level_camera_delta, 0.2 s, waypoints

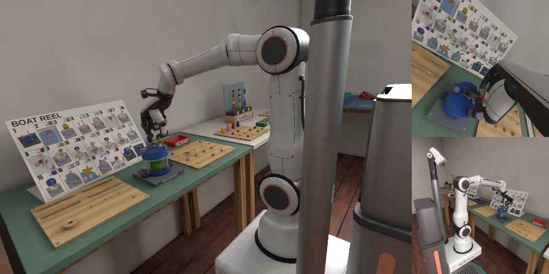R -237 275 903, 0 100 0, -73 0 69, 17, tips 23 38 156, 25 90 156, 9 62 105, -14 57 94, -31 56 85. Base. Camera 426, -2 30 95, 100 8 0

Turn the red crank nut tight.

R508502484500500500493t504507499i500499500m500500500r500500499l501500500 B500500500
